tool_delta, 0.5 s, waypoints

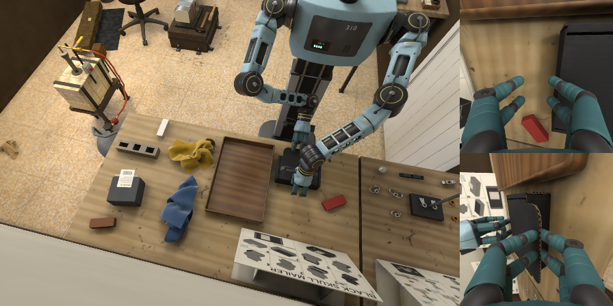R 299 990 524, -17 58 -80, 13 82 57, 0, tips 19 -5 126, 19 8 131, -19 8 131, -19 -5 126. L 274 987 343, -3 98 -18, 21 18 96, 35, tips 19 25 131, 19 -26 131, -19 -27 131, -19 25 131. Base. Camera 1054, -1 89 46, 100 1 0

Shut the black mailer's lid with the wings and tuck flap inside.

R501492501507501500502t500496501i500500499m500500499r500495501 L501507505499500501516t500515501i500500500m500500500r500510501 B500500500
